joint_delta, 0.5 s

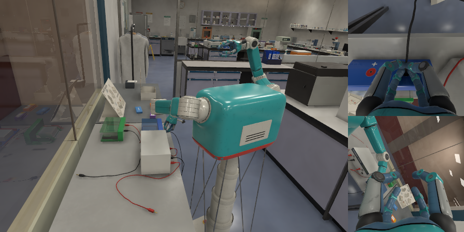R joints 71 52 0 115 114 -71 77, 339 -122 652, 13 97 -21, 95 -6 32, 39, tips 0 -27 123, 26 0 123, 0 26 123, -26 0 123. L joints 71 19 -80 65 62 -88 87, 523 133 59, 12 31 -94, -90 -37 -23, 6, tips 0 7 121, 8 0 122, 0 -13 124, -14 0 124. Torso joints 564. Base. Camera -724 785 813, 79 -45 -41, -47 -88 5

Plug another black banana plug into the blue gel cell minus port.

R501500499500500500500501t500500500i501500500m500501500r499500500 L502498501500501497501537t500523502i521500501m500483499r485500499 B500500500
